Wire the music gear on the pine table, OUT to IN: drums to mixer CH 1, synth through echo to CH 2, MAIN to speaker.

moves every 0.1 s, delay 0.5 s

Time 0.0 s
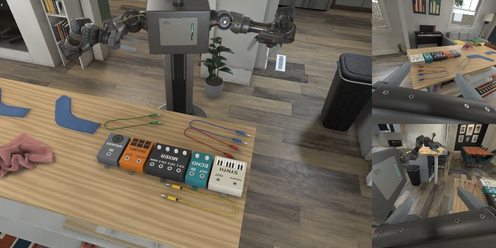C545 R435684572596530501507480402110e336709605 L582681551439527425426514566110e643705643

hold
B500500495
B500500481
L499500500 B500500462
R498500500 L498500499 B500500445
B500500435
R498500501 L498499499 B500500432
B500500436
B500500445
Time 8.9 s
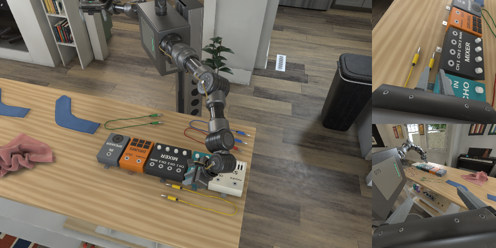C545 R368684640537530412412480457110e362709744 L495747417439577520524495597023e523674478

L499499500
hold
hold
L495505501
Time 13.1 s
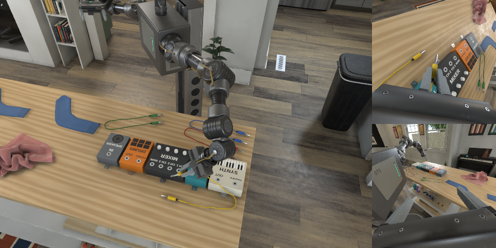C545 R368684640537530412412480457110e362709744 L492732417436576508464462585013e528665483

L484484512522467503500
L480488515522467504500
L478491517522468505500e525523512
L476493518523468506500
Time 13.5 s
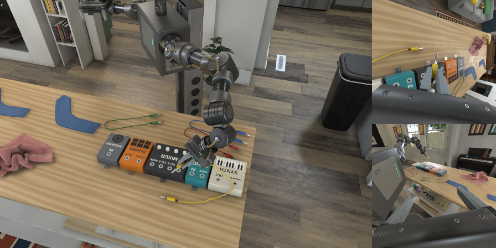C545 R368684640537530412412480457110e362709744 L491720418435576500433442545013e533660487

L477496518523468507500
L477501517523468508500
L479507516524468508500
L480512514524468509500
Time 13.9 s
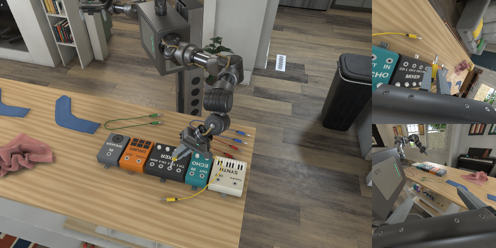C545 R368684640537530412412480456110e362709744 L485713422433574492426433493013e541665491

L480516514524469510500
L480518514523469511500
L481518514523470511500
L482519513523471512500
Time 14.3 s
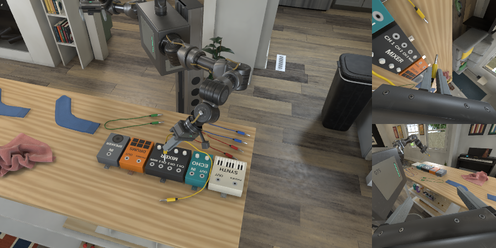C545 R368684640537530412412480456110e362709744 L476711429432572485447437443013e549676495

L484520512522473512500
L487523509518477510500
L491524506514482508500
L496525503511488506500
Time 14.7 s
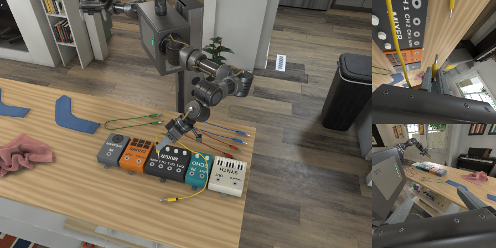C545 R368684640537530412412480456110e362709744 L467717435431569477487457411013e553685498

L499523501507492505500e503511504
L501517500504495503500e502510503
L500510500502497501500
L500504500501498500500
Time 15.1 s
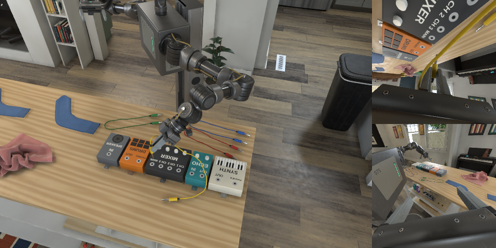C545 R368684640537530412412480457110e362709744 L461725439430565471527486405013e555692500

hold
hold
hold
hold
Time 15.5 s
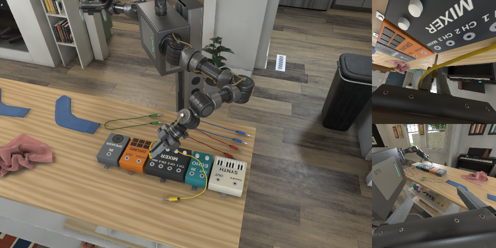C545 R368684640537530412412480457110e362710744 L460734440430564469540499408013e556697501

L501503501501500500500
L501506501502500501500
L501510501503500501500
L500514500
L500517500501500500500
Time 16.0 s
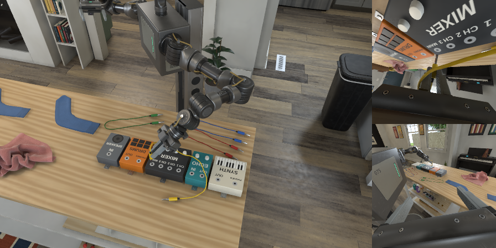C545 R368684640537530412412480457110e362710744 L460736440430564468541500409013e556697501

L500518501
L501518501
L501520501
L501519501
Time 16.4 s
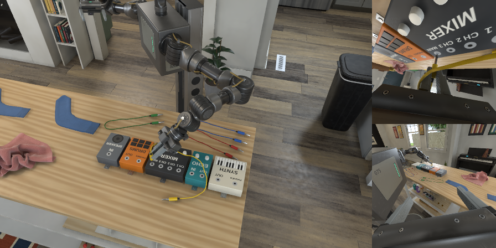C545 R368684640537530412412480457110e362710744 L460738440430564470541503409013e556697502

L501521501
L501518501
L501511501
L501506501e497502497
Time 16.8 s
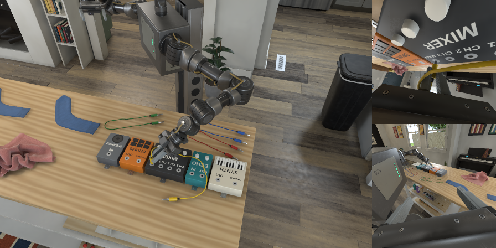C545 R368684641537530412412480457110e362709744 L460744440429563469541502409013e556699502

L501500500
L501499500
hold
hold
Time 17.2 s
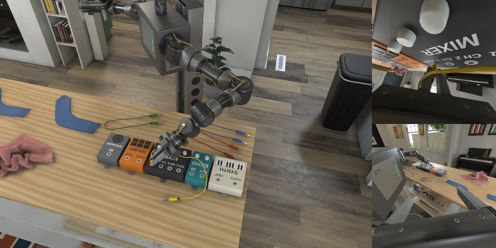C545 R368684641537529412412480457110e362710744 L460746440428562468542502409013e557700503

L500499501501500500516
hold
hold
L501500500500500499500
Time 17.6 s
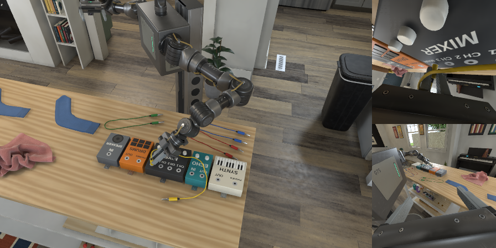C545 R368684640537530412412480457110e362709744 L460746440429564470541503409013e556700502

hold
hold
L500499501
L503496502
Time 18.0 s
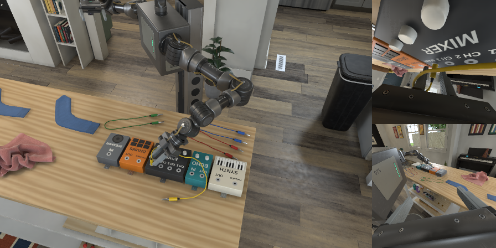C545 R368684640537530412412480457110e362709744 L460746440429564471541504409029e556700502

L507492503
L513484506
L519476507
L524467504500501499500
L527462497500503497500
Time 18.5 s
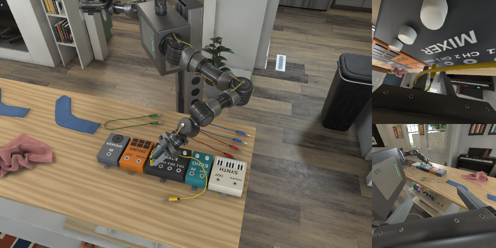C545 R368684640537530412412480456110e362709744 L460746440430565471541503409029e556700502

L527459485500506495500
L525461472500507494500
L524468460501509493500e475469471
L525479454501509492500e466467466
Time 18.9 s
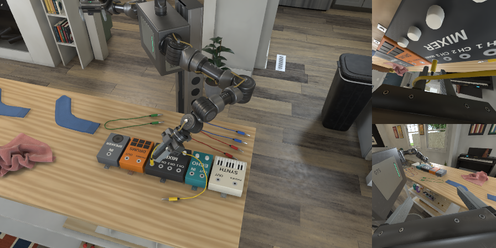C545 R368684640537530412412480457110e362709744 L465740442430565470541503409029e559698505

L523495455501509493500
L522509458501509493500
L518518466501508494500e457487468
L512521476500505496500
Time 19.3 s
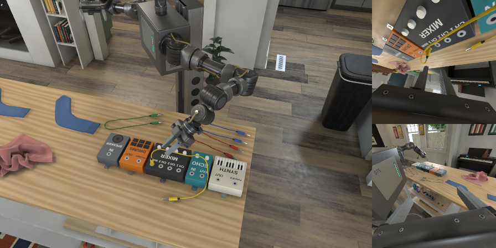C545 R368684640537530412412480457110e362709744 L476725437432569475535501406029e559688504

L508521483500504497500
L508520486500504497500
L508520487500504497500
L506525485500504497500e476495489
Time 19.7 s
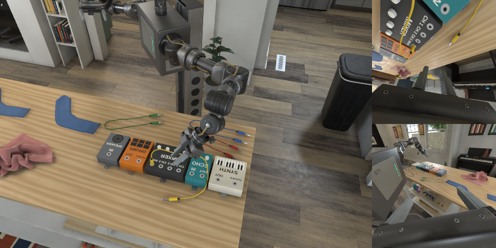C545 R368684640537530412412480457110e362709744 L485721420436576485523500403029e544676491

L505533484501505496500e477498489
L504540486501506496500e479507490
L500538490501505496500
L496534494500504497500
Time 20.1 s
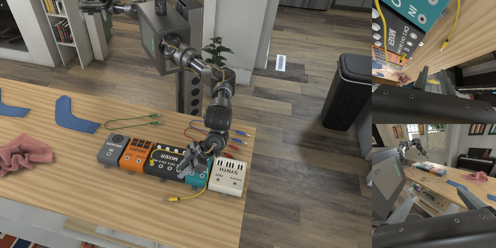C545 R368684640537530412412480457110e362709744 L489729412439578490516500401029e531674482

L495523497
L496514499500501500500
hold
hold
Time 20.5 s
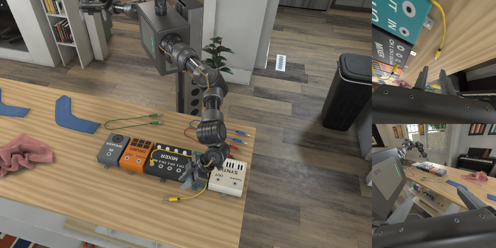C545 R368684640537530412412480457110e362709744 L491741406442581495508500400029e521674478

L499500499
hold
hold
L500501500
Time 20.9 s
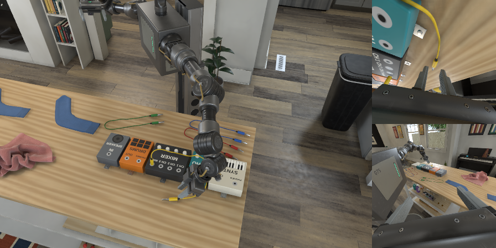C545 R368684640537530412412480457110e362709744 L490751405444583498504500400029e518679476

L497506500
L493512499499500499500
L489518499499499499500
L488521499
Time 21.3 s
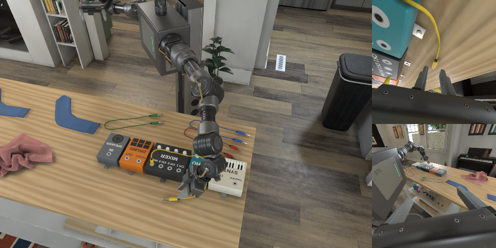C545 R368684640537530412412480457110e362709744 L490751405444583498504501400029e518679475

L491517499
L495510499
L498503499
hold
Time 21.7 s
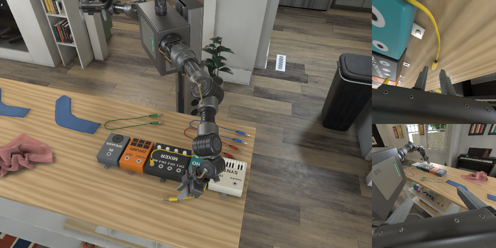C545 R368684640537530412412480457110e362709744 L488754405444583498504500400029e518680475

hold
L500500500500500500472
hold
hold
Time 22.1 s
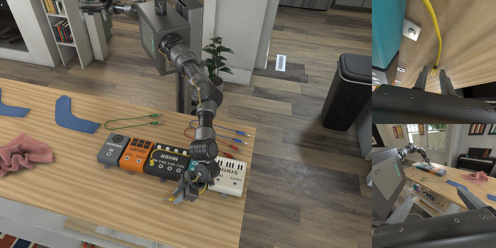C545 R368684640537530412412480457110e362709744 L485760404445583497505500400029e517683475

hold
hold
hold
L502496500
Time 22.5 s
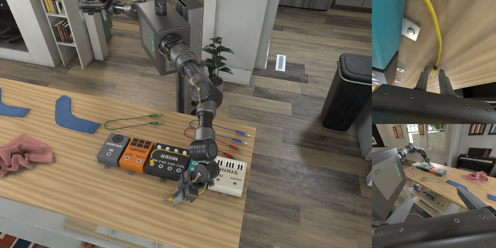C545 R368684640537530412412480457110e362709744 L484761404445583497505500400017e517683475

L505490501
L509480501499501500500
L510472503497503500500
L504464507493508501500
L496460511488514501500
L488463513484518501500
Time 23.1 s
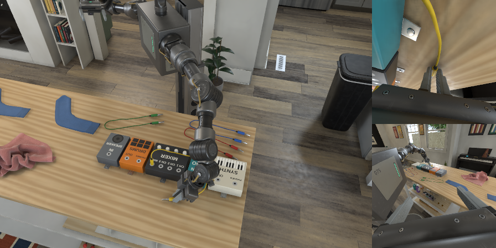C545 R368684640537530412412480457110e362709744 L485760404445583497505500400013e517683475

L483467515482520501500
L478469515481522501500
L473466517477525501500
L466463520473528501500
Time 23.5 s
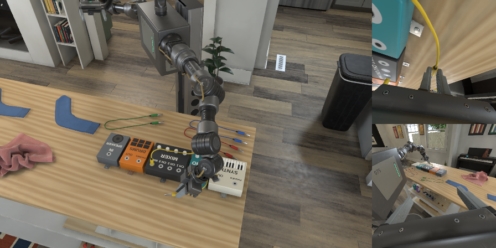C545 R368684640537530412412480457110e362709744 L487750405444583495501495400014e520678476

L461464524470530500500
L458468526469530499500
L454474527469530499500
L452478528469529498500
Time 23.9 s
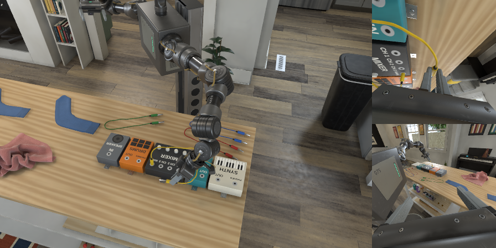C545 R368684640537530412412480456110e362709744 L481736410441580491475471408013e530670482

L452481529468528497500
L452481530467528497500
L452483530467528496500
L452485530467527495500
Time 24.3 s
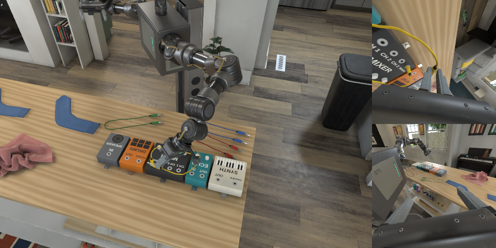C545 R368684640537530412412480456110e362709744 L467723419437576484443441443013e538663490

L451490530467526494500
L451494530466526494500
L452500530466525494500
L454506529467523494500
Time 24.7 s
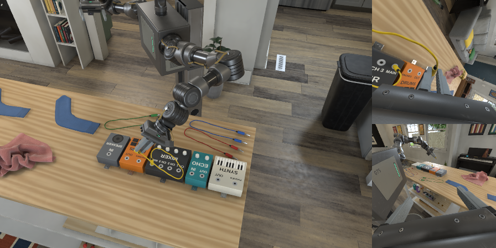C545 R368684640537530412412480456110e362709744 L447715431432570478428430500013e539659492

L462517524470520493500
L472528517474517494500
L484539509480513496500
L493545504486509497500
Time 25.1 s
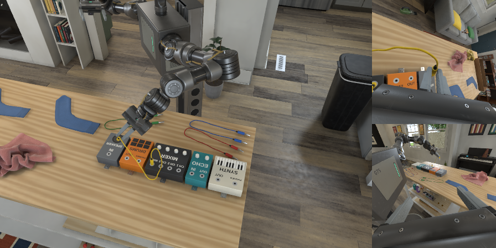C545 R368684640537530412412480457110e362709744 L428710443429564472433450555013e534657489

L499540501492505498500
L500532500496502499500
L500521500498501499500
L500512500
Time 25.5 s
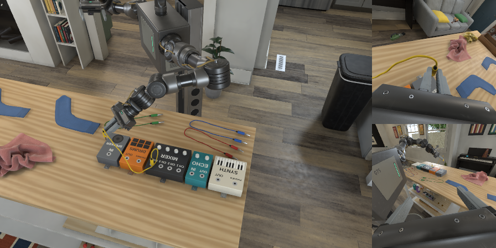C545 R368684640537530412412480457110e362709744 L412716453425558467451486586013e525664482

hold
hold
L501500500
hold
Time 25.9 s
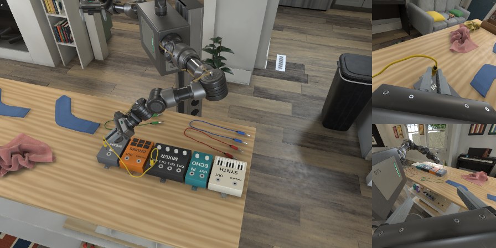C545 R368684640537530412412480457110e362709744 L410732454424555466459499591013e523673478

hold
L500503501
L501506501501500499500
L502511502
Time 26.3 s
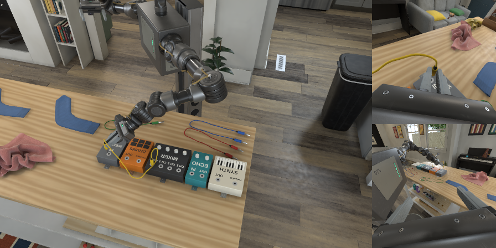C545 R368684640537530412412480457110e362709744 L410735454424556466459500591013e523675478

L502513501
L501516501500500499500
L500517500
L500518500
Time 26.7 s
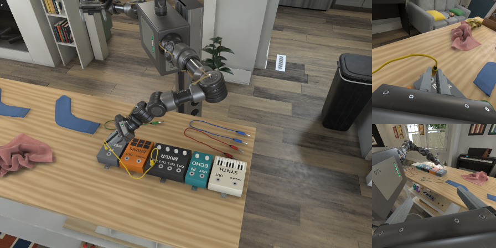C545 R368684640537530412412480457110e362709744 L410735454424556466459500591013e523675478

L501520500
L501520500
L501522500
hold
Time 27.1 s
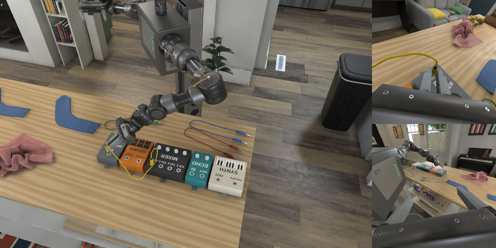C545 R368684640537530412412480457110e362709744 L411740454425557466459500591013e522677477

hold
L501506500
L501501500
L501500500
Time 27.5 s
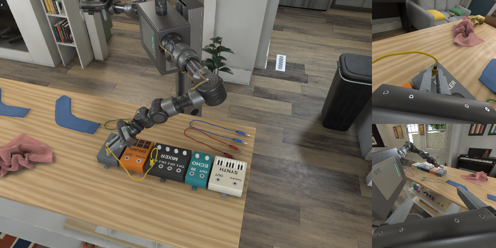C545 R368684641537529412412480457110e362709744 L411744454424555465459501591013e521679477

hold
hold
L501500500500500500516
hold
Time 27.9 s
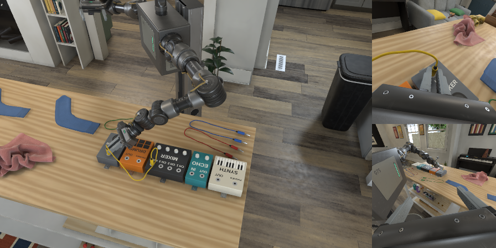C545 R368684641537529412412480457110e362709744 L411746454424555465459500591013e521680477

hold
hold
hold
hold
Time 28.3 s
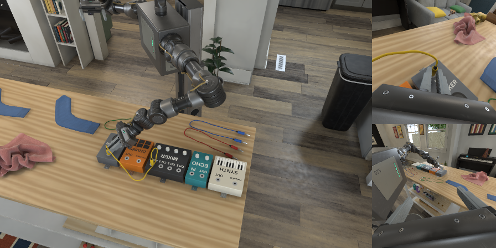C545 R368684640537530412412480457110e362709744 L411746454425557466459500591013e521680477

hold
hold
L500499500
L503496502
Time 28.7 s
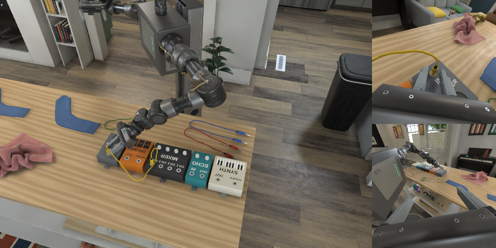C545 R368684640537530412412480457110e362709744 L411746454425557466459500591029e521680477

L507492504
L515484507
L520476510502499500500
L518466509506498501500
L510459507511496502500
L496455505517493504500
L484454506523491505500
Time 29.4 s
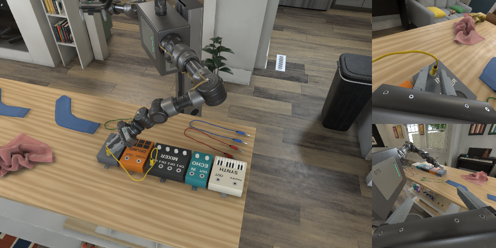C545 R368684640537530412412480457110e362709744 L412744455425557466459500591029e522677477

L479455512527490505500
L480457520527489505500
L486461529525489504500
L492466531522491503500e496476509
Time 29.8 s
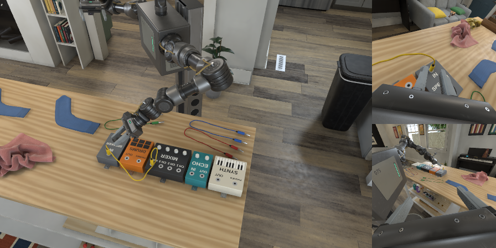C545 R368684640537530412412480457110e362709744 L418732458425558468456493590029e527662483

L496474525516494502500
L498483516510496501500
L499493507505498501500
L500498502
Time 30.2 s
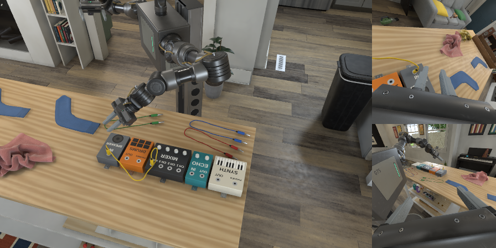C545 R368684640537530412412480457110e362709744 L411714463425562479447461575029e525655485

hold
L500500500500500500500
hold
L500500500
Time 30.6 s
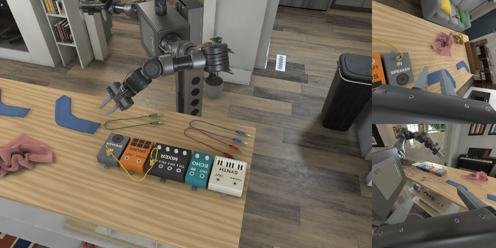C545 R368684640537530412412480457110e362709744 L409703473425564486441444558029e523647488

B500500502
B500500510
B500500523
R500500499 L501500499 B500500536
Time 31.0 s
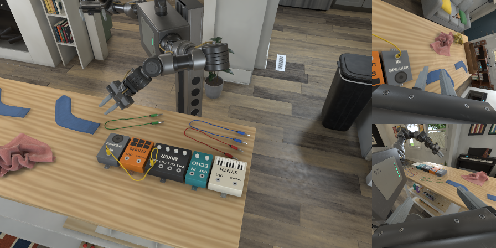C545 R368684640537530412412480457110e362709744 L409702473424564487441442557029e524647488

L502500499 B500500547
B500500557
R501500499 L502500500 B500500566
B500500573
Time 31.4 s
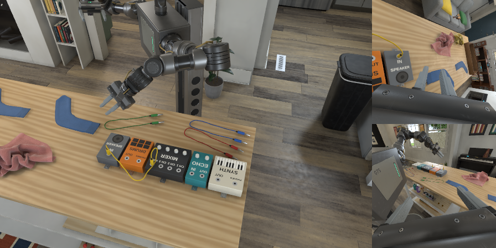C545 R368684639538530412413480455110e361709743 L412702473425564485440442556029e525647488

B500500578
B500500582
B500500583
L501500500 B500500584
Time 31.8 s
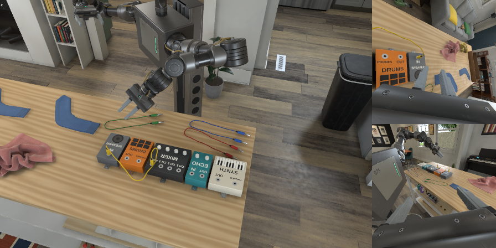C545 R367684623550530419420480443110e348709728 L435702465427564475433442547029e542647496

B500500581
B500500577
B500500570
L499500500 B500500562
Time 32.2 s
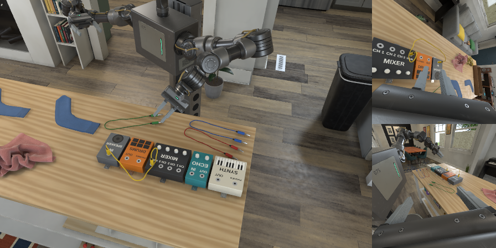C545 R372684600567530432435480427110e330709699 L472702461435564459424442531029e570647514

B500500553
B500500543
L499500500 B500500532
R499500501 L498500500 B500500519
